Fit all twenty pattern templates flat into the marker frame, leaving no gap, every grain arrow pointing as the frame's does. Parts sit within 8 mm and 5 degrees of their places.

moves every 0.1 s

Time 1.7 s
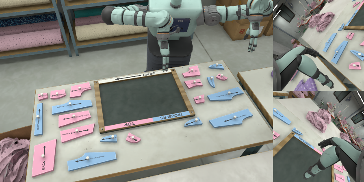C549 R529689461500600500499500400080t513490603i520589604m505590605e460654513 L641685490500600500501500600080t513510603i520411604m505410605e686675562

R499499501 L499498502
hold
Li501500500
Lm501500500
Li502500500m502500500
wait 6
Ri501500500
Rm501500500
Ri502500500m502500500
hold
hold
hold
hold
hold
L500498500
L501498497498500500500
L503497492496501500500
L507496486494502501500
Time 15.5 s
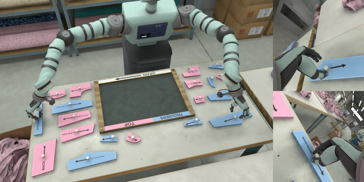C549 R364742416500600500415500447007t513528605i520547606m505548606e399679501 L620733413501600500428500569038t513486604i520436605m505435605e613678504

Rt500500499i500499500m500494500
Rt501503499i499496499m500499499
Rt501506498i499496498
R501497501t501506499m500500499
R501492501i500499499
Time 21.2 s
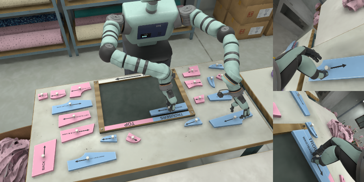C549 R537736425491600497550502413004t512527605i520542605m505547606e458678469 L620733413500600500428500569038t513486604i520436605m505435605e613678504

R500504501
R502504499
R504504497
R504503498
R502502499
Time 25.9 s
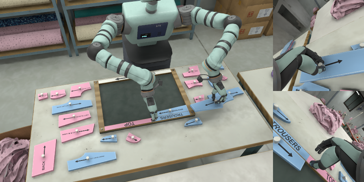C549 R513733411500600500522500403032t513517604i520561605m506562605e442678471 L596729430494600496431498573005t513472605i520454606m505454605e621667513

R441499472500520500500 L444499541
R440498472499520500500 L444499541501503500500
R440498473499520501500 L444498541501503500500
R441499473500520501500 L444498541501503501500
R444499474500519500500 L444498541501503501500
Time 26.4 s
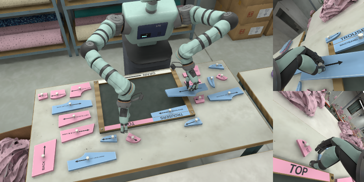C549 R480733394501600500485501401032t513517604i520561605m506562605e434678474 L566729451493600497435498576005t512472605i520454606m505453606e612661509

R458504480499514501500 L445498540501503500500
R474508488499509501500 L445498541501503500500e461499483
R488506496 L444499541501503501500
R498501500499501501500 L446499540500503501500
L455499534
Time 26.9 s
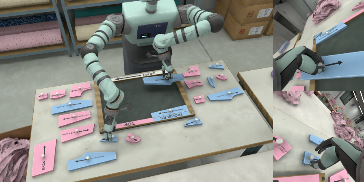C549 R464736386500600500466500406032t513517604i520562605m506562605e434681473 L532729475493600497440498580005t512472605i520454606m505453606e590658500

L467502526501501500500
L481510516t501495498m500503498
L491517508500501501500
L497512503500501501500
R501497502
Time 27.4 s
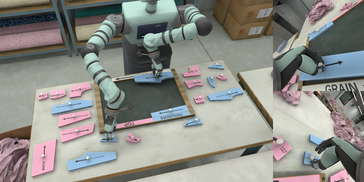C549 R464736386500600500466500406032t513517604i520562605m506562605e435681473 L522735482493600498441498581005t512472604i520454606m506453605e578661497

hold
hold
hold
hold
L502499500
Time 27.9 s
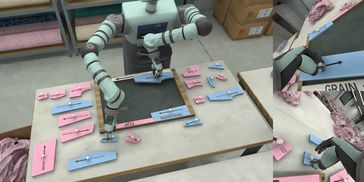C549 R464736386500600500466500406032t513517604i520562605m506562605e434681473 L522734482493600498441497581005t512472604i520454606m506453605e579661497

R502498501 L503499500
hold
hold
hold
L501500502499497500500
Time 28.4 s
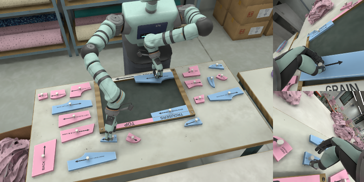C549 R464736386500600500466500406032t513517604i520562605m506562605e435681473 L522735482493600498441498581005t512472604i520454606m506453605e579661497

L501501502497494500500
R501498502 L500501502
L500501501
L501503501500499500500
L501505502
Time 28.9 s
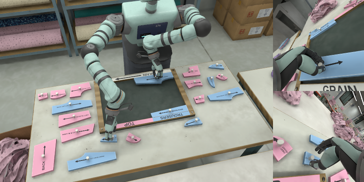C549 R464736386500600500466500406032t513517604i520562605m506562605e435681473 L522737482493600495437499577005t512472604i520454606m506453605e577662497

L502504504500500500500t502495499m499502500
L503503507
L504503507
L503502506
hold
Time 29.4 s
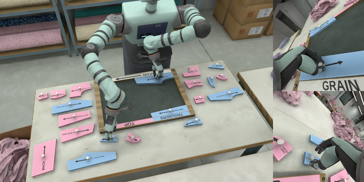C549 R464736386500600500466500406032t513517604i520562605m506562605e435681473 L523739484493600495437499577005t513472604i520454606m505454605e577663496

L501499502
hold
L501499501
R501499502t500503500i500497500m500497500 Lt500496499i500502499m500501499
R501503502t500505500i500495500m500495500 Lt500499500i500501500m500501500
R500508502t500505500i500494500m500495500 Lt500501500i500499500m500499500
R500510501t500504500i500494500m500495500 Lt500501500i500499500m500498500
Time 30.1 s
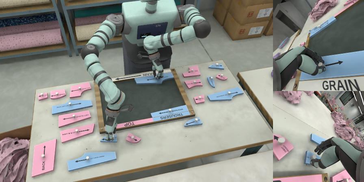C549 R464739386500600500466500406022t513521604i520556606m506557605e435682473 L523740484493600495437499577007t513473605i521453606m505453606e577663496

R500510502t500504500i500494500m500495500 Lt500502500i500498500m500498500
Rt500504500i500494500m500495500 Lt500502500i500497500m500497500
Rt500504500i500494500m500495500 L501497501500500499500t500505500i499493500m500493500
R501498501t500504500i500494500m500495500 L500488501502500496500t500510500i499488500m500488500
Rt500504500i500494500m500495500 L500480501505500494500i500488500m500489500
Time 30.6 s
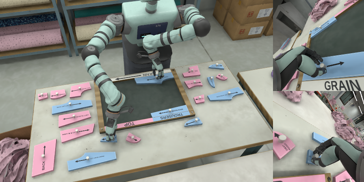C549 R464742386500600500466500406009t513527604i520548606m506549605e435684473 L523736484497600498437500577024t513480605i520444606m505443605e576662497

Rt500504500i500494500m500495500 L500485501t500505500
Rt500499500i500498499m500495500 L500494501501500498500
Rt500503499i499497498m500499499 Li500499500
Rt500504499i499497498 Lm501499500
Ri500499499
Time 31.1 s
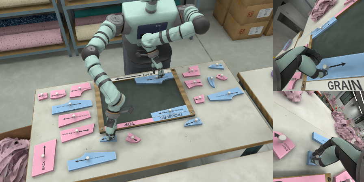C549 R464742386500600500466500406005t512526605i519541605m506547605e435684473 L523734484501600500437500577033t513484605i520438606m505438605e575658498

R500497502i501502500m500499499
R500493502m499498499
R501487502
R501477502
R501472502
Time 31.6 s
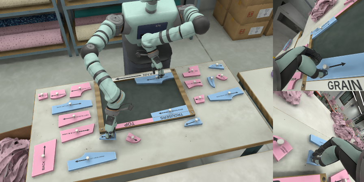C549 R464737386500600500466500406004t513528605i519541605m505548605e435681473 L523734484501600500437500577033t513484605i520438606m506438605e575658498

R501480502
hold
hold
hold
R507494508501500503500 L507496496500495501500e507503499
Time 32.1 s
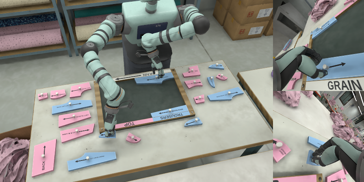C549 R464732386499600500466500406004t513528605i519541605m505548605e435679474 L524734484500600500436500577033t513484605i520438606m506438605e575659498

R516491517502500505500 L516494490500488501500e513504499
R529493530503499506500 L531495480500478500500e519503500
R539495541503498506500e506489500 L544497472500469500500e525505500
R543497547502498504500 L550499470500465500500e528507501
R543499547 L553500471500464499500e525509501
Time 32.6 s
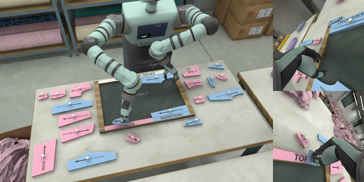C549 R482730406490599503468500405004t513528605i519541605m505548605e436672474 L544733471499600501407499536033t513484605i520438606m506438605e586661498

R543498547501499500500 L555498473499464499500
R543499548501498500500 L557499475499465500500
R544497547501498500500 L559499478500465500500
R544498547501498500500 L561499482500464499500
R543499547501498500500 L562499484499465499500
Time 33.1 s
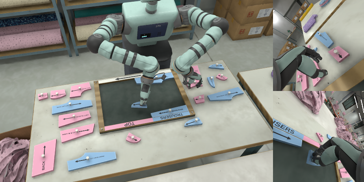C549 R505730431490599503472500404004t513528605i520541605m505548605e445667473 L577733458499600501405499468033t513484605i520438606m506438605e600664501

R543499547 L564499486499465499500
R543498547501498500500 L565499490500465499500
R543498548e539500498 L566499493500465499500e515516503
R543498548501498500500 L566498496499465499500
R543499547 L563500499499467499500
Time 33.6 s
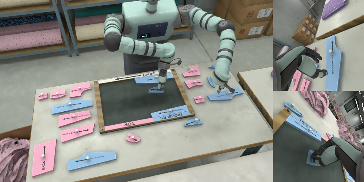C549 R526730454489599503475500403004t513528605i520541605m505548605e465664473 L609733454499600501441500420033t513484605i520438606m506438605e610670504

R542499546500498500500 L548505501500475499500
R540498544 L529509502500484499500
R532499537501499499500 L512505502499493499500
R523502528501499499500e527507507 L502500502
R514509518e518513503
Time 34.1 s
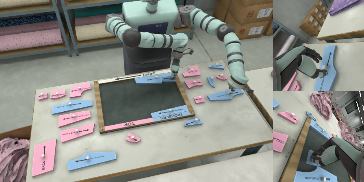C549 R547731477489599503477500403004t513528605i520541605m505548605e488663478 L625736454499600500465500407033t513484605i520438606m506438605e612675504

R506514509e510516499
R501510503
hold
Rt499503499i500501500
hold
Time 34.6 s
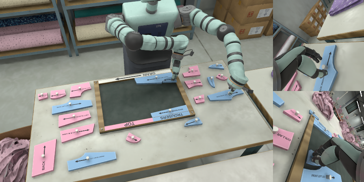C549 R548735478490599503477500403004t513528605i519541605m505548605e491667478 L624736454499600500464500407033t513484605i520438606m506438605e612675504

R499498501
hold
L497499502
R497499500
L497498502
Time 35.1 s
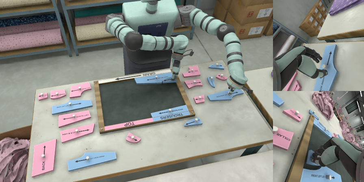C549 R547735478490599503477500403003t512528604i519540605m505548605e490667478 L624737454499600500464500407033t513484605i520438606m506438605e612675504

hold
hold
L499498502
R499499501500500501500
R499502501499500503500
R499504501499500504500
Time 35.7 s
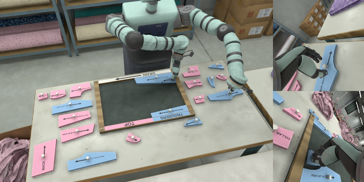C549 R547736478487599502477499403003t512528604i519540605m505548605e491667478 L624736454499600500464500407033t513484605i520438606m506438605e612675504

R500505501
R499506502
R498505505
R499503507
R499502507
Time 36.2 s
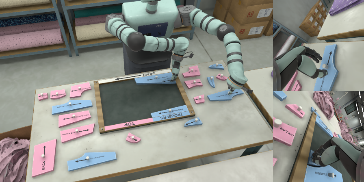C549 R547739479485599502477499403003t512528604i519540605m505548605e493669479 L624736454499600500464500407033t513484605i520438606m506438605e612675504

R499502504
hold
hold
Ri501505501m500498499 L498503502t500497500i500503500m500502500
Rt500501500i500501501m500499500 L498509502t500494500i500506500m500506500
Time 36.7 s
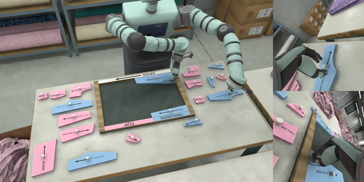C549 R547740480485599502477499403004t512528604i519541605m505548605e494669479 L624738454500600500464500407030t513482605i520440606m506439605e612676504

Rt500499500i500501500m500501500 L498510502t500494500i500506500
Rm500501500 L499509501t500494500i500507500m500506500
Rt500498500i500501501m500502500 L499505502t500495500i500507500m500506500
R498497501500500498500t500497500i500503501m500502500 Lt500495500i500507500m500506500
R497487502498500492500t500495500i500505501m500505500 Lt500495500i500507500m500506500
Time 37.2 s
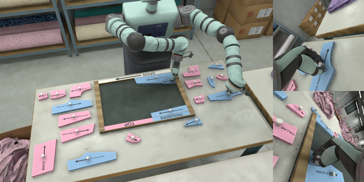C549 R547739480488599502477499403009t512525605i519542605m505551605e493669479 L624742454499600500464500407011t513474605i520450606m506449606e612678503

R497478502497500486500t500491500i500516500m500510500e481488495 Lt500495500i500507500m500506500
R497484501498500489500t501490500i500517501m500511500e485489497 Lt500495500i500507500m500506500
R498494501t501494500i501516499m500507500e494499498 Lt500499500i499502499m500506500
Rt501499500e499502499 Lt500495498i499505498m499502498
R500499500 Lt500493497i499504498
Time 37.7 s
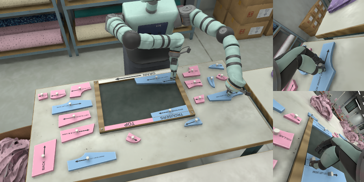C549 R547734480500600499477500403032t513516605i520561606m505562605e488665477 L624742454499600500464500407005t512473605i520456606m505455605e612678503

Rt500501500 Lt501492498
L498497501i499501499
L498493501m500502500
L499487502
L499478502
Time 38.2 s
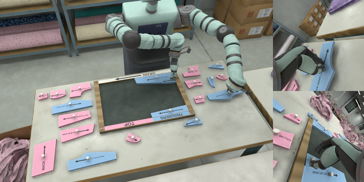C549 R547734480500600500477500403032t513517605i520562606m505562605e488665477 L624738454499600500464500407004t512473605i520457606m505454605e612677504

L499472502
L498480503
L498492502
hold
hold
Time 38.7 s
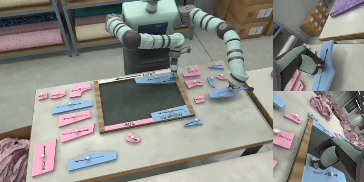C549 R547734480500600500477500403032t513517605i520562606m505562605e488665477 L624732454499600500464500407004t512472605i520457606m505453606e611672504

R493496495500502500500 L500493502503499505500
R485494488500504500500 L500488502506500511500
R472495477500507500500 L494490500505505510500
R461498468500511500500 L486495499503512507500
R455499466500512500500 L476498498502521503500
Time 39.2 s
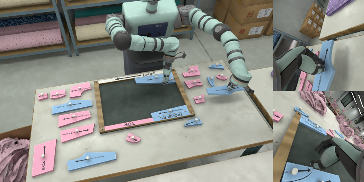C549 R534733468500600500464500407032t513517605i520562606m505562605e476664474 L620729453486599509453501412004t512472605i520457606m505453606e606673501

R453498467500512500500e457503493 L467498496501530501500
R451498468500513501500e456505495 L463498496500533501500i500499500
R448499470500513501500 L462498495500534500500
R447499472499512500500 L462498495500534500500
R446498474499512500500 L462498495500533501500
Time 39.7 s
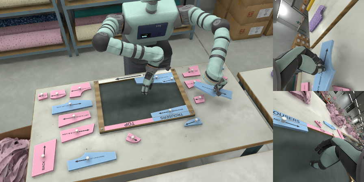C549 R506733451501600500444500417032t513517605i520562606m505562605e451664473 L600729449494598517409501458004t512472605i520457606m505453606e602665501

R444498477500512501500 L463498495500533501500e491498497
R443498479500512501500 L464499495500534501500
R442498481499513501500 L464499495500533501500
R440499483499513501500 L463499495500533500500
R439498485500512500500 L463498495500534500500
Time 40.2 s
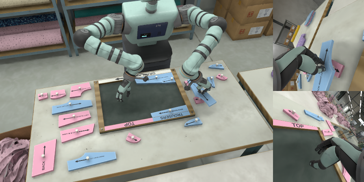C549 R474733439500600500426500433032t513517605i520562606m505562605e428664480 L580730446505598518402501521004t512472605i520457606m505453606e597662501

R438498488500512500500 L464498495500534501500
R437498491499512501500 L464498495500533501500
R437498493499512501500 L465498495500533501500
R437498496500513501500 L465498495500533501500
R437498500500513501500 L465499495500533501500e498507497
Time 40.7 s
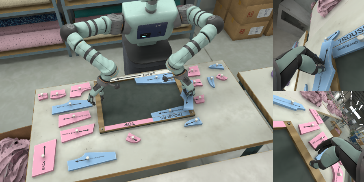C549 R442733434500600500413500451032t513517605i520562606m505562605e409665493 L562729442514598513430500572004t512472605i520457606m505453606e593660500

R436498503500512501500 L465499495500534501500
R436498505500512501500 L465499496500534501500
R436498508500512501500 L465499496500534501500
R437498511499512501500 L466498495500533501500
R437497514499513501500 L466498495500533501500
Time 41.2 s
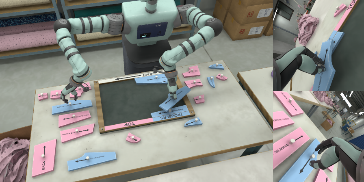C549 R402733437500600500403500474032t513517605i520562606m505562605e396667509 L540729438519598502494500600004t512472605i520457606m505453606e592663499

R438497517500513501500 L467499495500533501500
R439498520500512500500 L473500496500528501500
R439498522500512500500 L481503497500520501500
R441498525500512501500 L489511498500512501500
R445498526500512501500 L496516500500506501500
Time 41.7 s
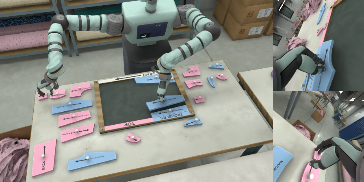C549 R368733448501600501400501498032t513517605i520562606m505562605e390668521 L528733436517598495534499594004t512472605i520457606m505453606e591669497

R459503522500509501500 L500511501
R476507515500505501500 L501503501
R489505508499503501500
hold
hold
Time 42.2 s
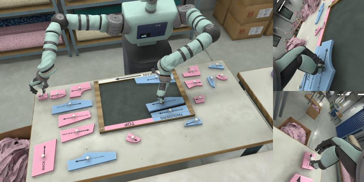C549 R358736453500600500400500506032t513517605i520562606m505562605e389668525 L528736436517598494535499594004t512472605i520457606m505453606e591671496

hold
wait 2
R503498501 L502498501
hold
L502498501
hold
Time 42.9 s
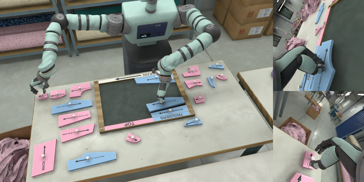C549 R358736453500600500400500505032t513517605i520562606m505562605e389668524 L528736435517598494535499594004t512472605i520457606m505453606e591671496

Lt500493498m500504498
hold
L500498503499502500500
L500498504499504499500
L501499503
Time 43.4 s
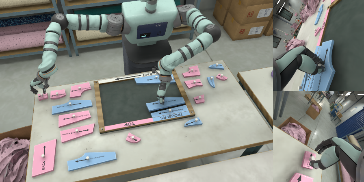C549 R358736453500600500400500505032t513517605i520562606m505562605e389668524 L528736436517598493537500593004t512472605i520457606m505453606e592671497

L501500502
L501502501
L501504501499500500500
L503505499
L505504497
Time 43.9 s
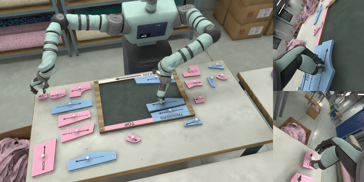C549 R358736453500600500400500505032t513517605i520562606m505562605e389668524 L528738436518598492538500593004t512472605i520457606m505453606e592672496

L505502497
L504502499
hold
hold
hold
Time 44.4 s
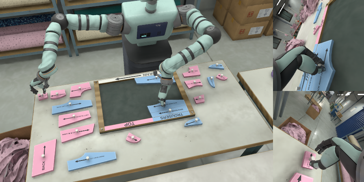C549 R358736453500600500400500505032t513517605i520562606m505562605e389668524 L530740434518598492538500593004t512472605i520457606m505453606e592673496

R501501503t500506500i500494500m501495500 L501499501t501496499m500502499
R501506505501500500500 L501499501500500501500t500499500m500501500
R500511504t500505500i500494500m500495500 Lt500501500i500499500m500499500
R500513502t500505500i500494500m500494500 Lt500501500i500498501m500498500
R501507501t500504500i500494500m500494500 Lt500502499i500496501m500498499
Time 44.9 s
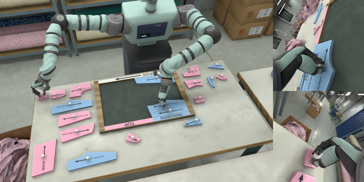C549 R358740454500600501400500505020t513523605i520555606m505556606e390669523 L530740434517598492538501593006t512474605i520457606m505452606e593674496

Rt500504500i500494500m500494500 L502496501501500501500t500503500m500497500
Rt500505500i500494500m500494500 L503488501504500509500t500507500i500487500m500493500
Rt500505500i500494500m500494500 L504480500507500517500t501511500i500477499m500488500e521510504
Rt500505500i500493500m500494500 L503484500505500513500t501508500i500480496e515510503
Rt500500499i500498499 L501493501502500505500t501503499i500491498
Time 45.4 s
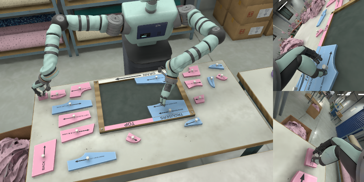C549 R359741454500600501400500505006t513528605i521547607m506547606e390669523 L530734434500600500538500593031t512483605i519438605m505441606e599676498

Rt500504498i499497498m500498498 Li501500500
R500499502
Rt500505499m500500499 Li500502501
R501497501
R501493501
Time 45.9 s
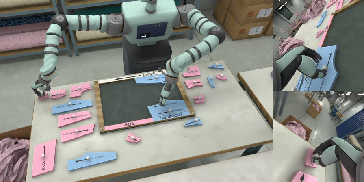C549 R358741454500600501400500505006t513528605i520546605m506547605e390669523 L530734434500600500538500593032t513483604i520438605m505438606e600676498

R501487501
R501478501
R501472502
R501480501
R501492501
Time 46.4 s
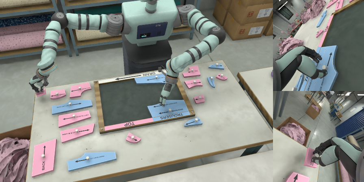C549 R358732454500600501400500505006t513528605i520546605m506547605e389668526 L530734434500600500538500593032t513483604i520438605m505438606e600676498

L501499501
hold
R502497501 L502498501500499500500
R509494497 L510496503500495500500
R520493492501500501500 L521494505500489500500
